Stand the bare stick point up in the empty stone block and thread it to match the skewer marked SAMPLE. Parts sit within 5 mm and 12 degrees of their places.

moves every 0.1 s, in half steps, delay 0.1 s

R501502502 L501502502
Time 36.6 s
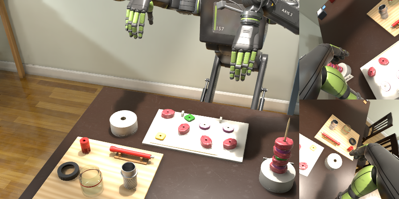C536 R483646554500600501462501408096t515488623i521606624m504606625r487607622l472604602e456635632 L560659502500600501537500593096t515512623i521394624m504394625r487393622l472396602e636649526

B503497500
B512488500
B524477500
B533468500
B538463499
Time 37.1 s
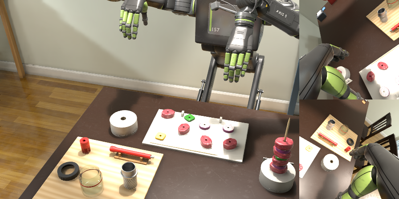C536 R472646549499600501462500408096t515488623i521606624m504606625r487607622l472604602e444635627 L549659498499600500537500593096t515512623i521394624m504394625r487393622l472396602e625649521

L497502500 B538463499
B535466500
B528473500
B518483500
hold
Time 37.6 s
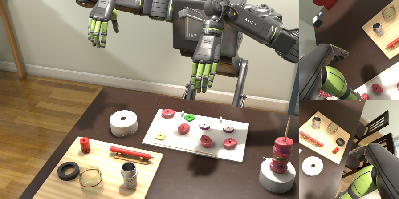C536 R449647539500600501462501408096t515488623i521606624m504606625r487607622l472604602e423635618 L526660488500600501538499593096t515512623i521394624m504394625r487393622l472396602e603649512

R511496505
hold
hold
hold
hold
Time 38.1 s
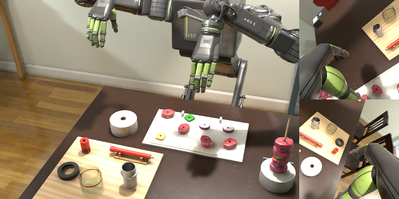C536 R450646540500600501462501408096t515488623i521606624m504606625r487607622l472604602e423635618 L527660488500600501537499593096t515512623i521394624m504394625r487393622l472396602e603649512

hold
hold
Rm500497500
Ri498500500m500480498r500487501l500497502
Ri496500500m500453483r500460494l502476507
Ri495500500m502445459r502440468l506444494
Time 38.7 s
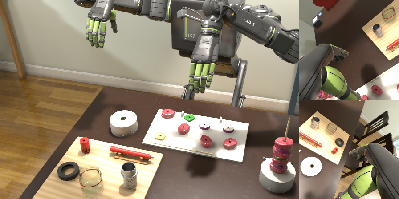C536 R451646540500600501462501408096t515488623i520606624m504592624r487597622l472602604e423635618 L527660488500600501537499593096t515512623i521394624m504394625r487393622l472396602e603649512

Rm503463455r503451451l507440465
Ri498500500m502486469r503478455l504465454
Rl501493468
Rl500501487
Rm500500499r500500497l501500495
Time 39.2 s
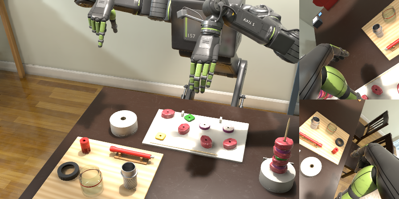C536 R451646540500600501462501408072t515488623i515605624m506543575r490540568l478539563e423635618 L527659488500600501537499593096t515512623i521394624m504394625r487393622l472396602e603649512

Rl501500497 Lm500503500
Li498500500m500520498r500513502l500503502
Li496500500m500547483r501546492l502524507
Li495500500m502555459r502560468l506556494
Lm503537455r502547450l507560465
